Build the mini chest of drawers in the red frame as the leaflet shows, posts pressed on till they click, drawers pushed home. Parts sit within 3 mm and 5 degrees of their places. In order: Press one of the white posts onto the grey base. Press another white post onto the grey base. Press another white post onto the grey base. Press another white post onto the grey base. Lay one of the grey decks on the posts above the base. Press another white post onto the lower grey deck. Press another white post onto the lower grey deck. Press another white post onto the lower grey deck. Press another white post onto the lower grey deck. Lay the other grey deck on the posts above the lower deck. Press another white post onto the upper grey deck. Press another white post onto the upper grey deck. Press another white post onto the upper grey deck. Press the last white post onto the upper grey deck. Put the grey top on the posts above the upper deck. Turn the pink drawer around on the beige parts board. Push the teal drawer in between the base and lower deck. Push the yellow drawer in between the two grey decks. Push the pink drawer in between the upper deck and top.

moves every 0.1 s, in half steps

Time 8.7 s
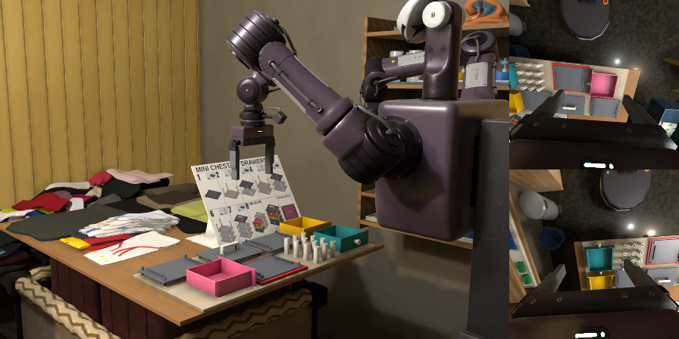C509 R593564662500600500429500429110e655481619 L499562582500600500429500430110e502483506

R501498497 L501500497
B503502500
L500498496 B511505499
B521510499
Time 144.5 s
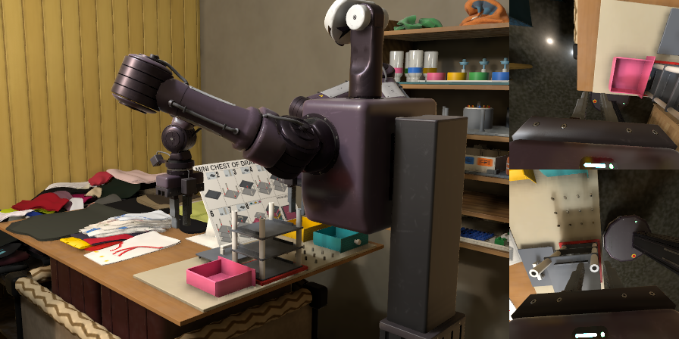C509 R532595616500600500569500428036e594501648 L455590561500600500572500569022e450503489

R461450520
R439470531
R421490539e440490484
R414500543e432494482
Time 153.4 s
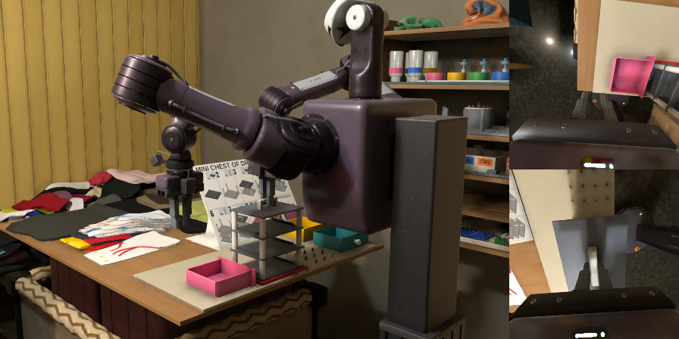C509 R509588613500600500570500429019e575495641 L455590561500600500572500569022e450503489

hold
hold
hold
R504494500e501494497 L504500500500498500503
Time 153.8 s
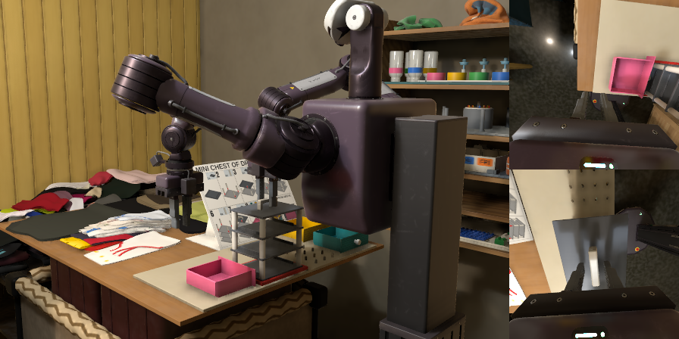C509 R509588613500600500570500429036e574495641 L455590561500600500572500569022e450503489

R504480500e506486494 L514506504500484500500
R506464503 L523512508500470500500
R521454516 L535520512500454500500
R538454534e552472498 L544528516500440500500
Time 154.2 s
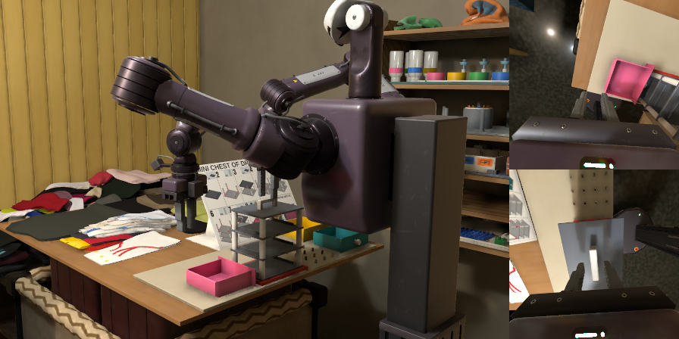C509 R511581615500600500570500429036e578492640 L459593562501600500554499584025e449504492

R554472550e566474499 L549532518500434500500
R564492558e570492508 L549530518501434502500
R566500561e569508515 L547530517500434500500
R562500559e564512514 L547532517500434500500
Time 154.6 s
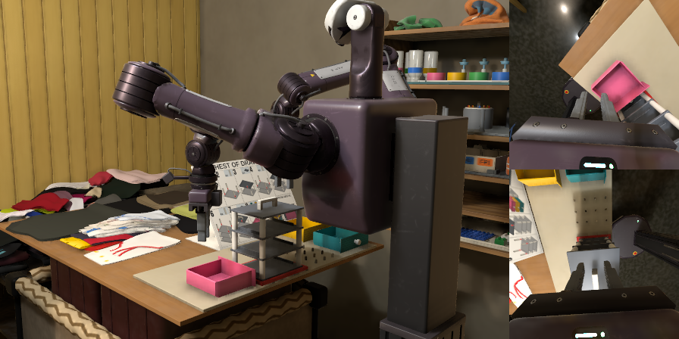C509 R523578627500600499570500429036e595489642 L470600566500600500507500600025e448506500

R548502544e549512509 L547532517500434500500
R535500528e531508505 L546530515500432500500
R519500512e513504502 L542530513502432499500
L538530513503436501500
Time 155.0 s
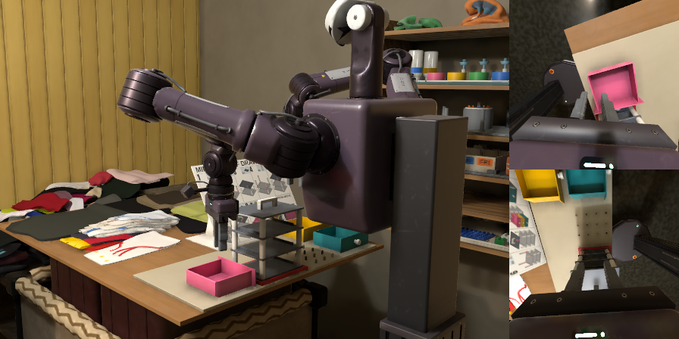C509 R531578634500600499570500429036e604491643 L480607570500600500456500590025e447509510

L539540515500448500500
L538550517500460500500
L531548517500478500500e503524549
R502498499 L520540511e505518536
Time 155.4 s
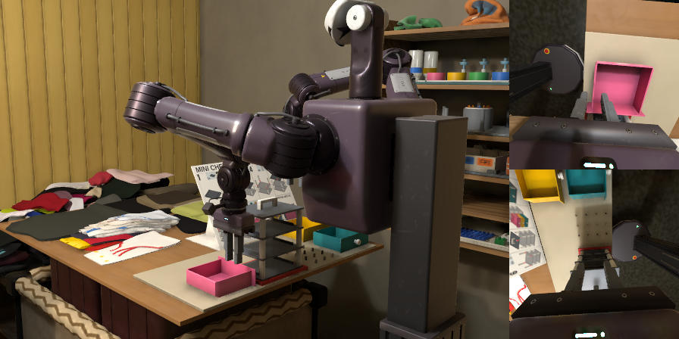C509 R531579634500600500570500429036e604491643 L487618574500600500431500572025e447515522

L509522504
L503506498
hold
hold
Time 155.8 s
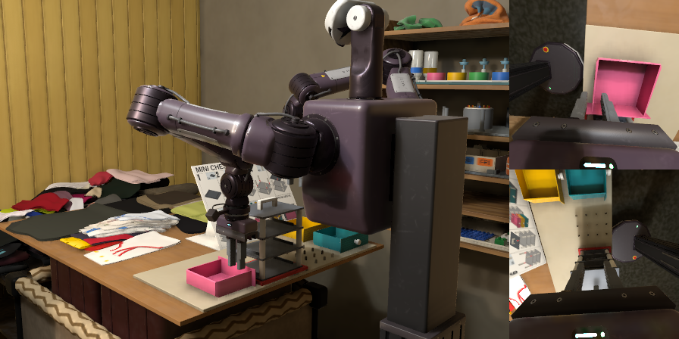C509 R531578634500600500570500429036e604491643 L489621575500600500431500572025e448517525

hold
R502500499
L502506499
L502518499
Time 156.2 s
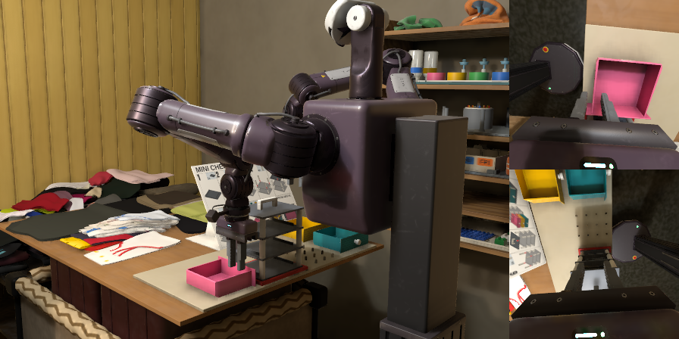C509 R531578634500600500570500429036e604491643 L489622575500600500431500572025e448517525

L502528499
L502530499
L501530497
L499526498
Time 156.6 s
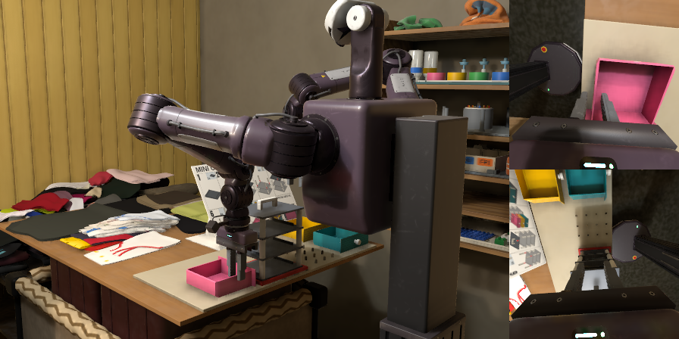C509 R531578634500600500570500429036e604491643 L489629575500600500431500572025e447521527

L502518499502500499475
hold
L501500497
L501500497
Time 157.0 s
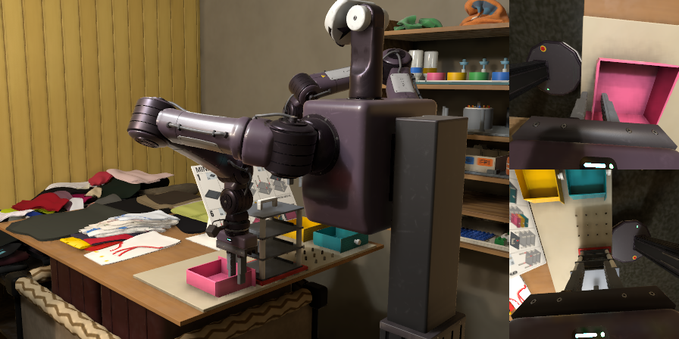C509 R531578634500600500570500429036e604491643 L489631575500600501431500573019e447523527

L501500497
hold
hold
hold
L500488496
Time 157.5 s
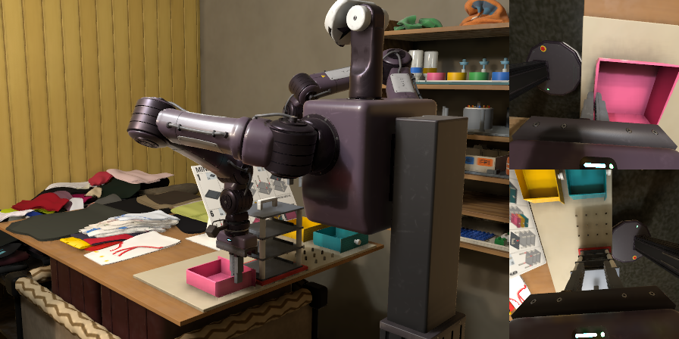C509 R531578634500600500570500429036e604491643 L489631575500600500431500573002e447523527

L495472491
L484466484500512500500
L472472475500532500500e494472462
L460480467500552500500e495474455
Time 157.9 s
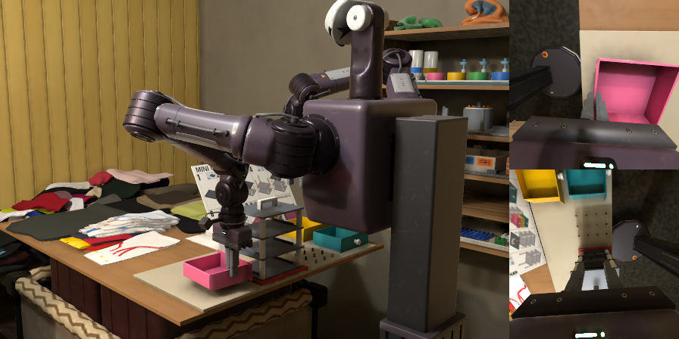C509 R531578634500600500570500429036e604491643 L485625572500600500440500580002e446518521

L453486463500564500500e491492441
L454492464500568500500e490506439
L456494472501570502500e495506452
L459496485501572502500e496514465
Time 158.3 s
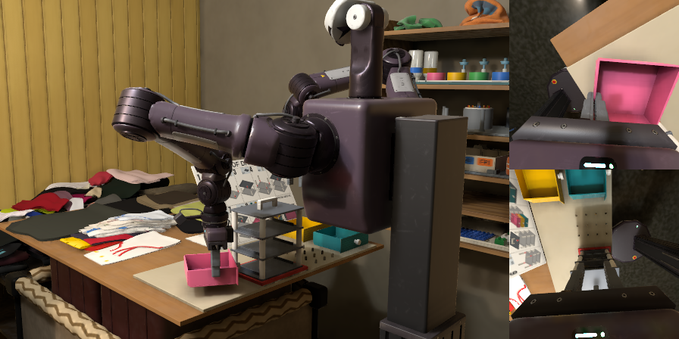C509 R531578634500600500570499429036e604491643 L475623565501600500488500599002e444518507

L462498494501572502500e498512476
L466500501501572502500
L466502506501572502500
L471506510500568500500
